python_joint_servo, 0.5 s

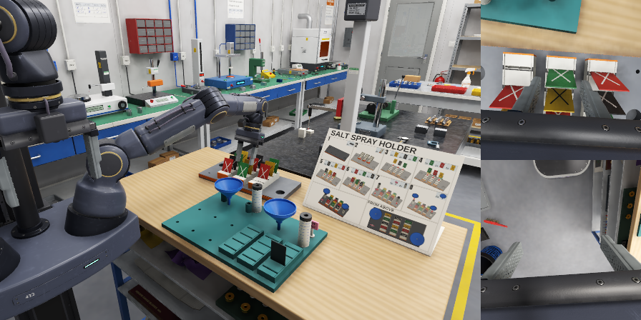R joints -44 19 -3 80 -14 94 41, 376 -29 381, 0 0 -100, 0 100 0, 110. L joints 63 51 -57 45 43 99 -6, 131 722 111, 2 -34 -94, -100 -7 0, 55. Torso joints 578. Base. Camera 869 -176 601, -60 70 -39, 76 65 0
right.servo_j([-0.767, 0.339, -0.059, 1.401, -0.244, 1.633, 0.723])
right.gripper.move(0.110)
left.servo_j([1.103, 0.882, -0.996, 0.782, 0.742, 1.724, -0.103])
left.gripper.move(0.055)
torso.move(0.578)
base.move(0.000, 0.000, 0.000)

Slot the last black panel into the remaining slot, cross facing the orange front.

right.servo_j([-0.767, 0.340, -0.059, 1.398, -0.244, 1.636, 0.723])
left.servo_j([0.760, 0.659, -0.977, 1.057, 0.560, 1.614, -0.651])
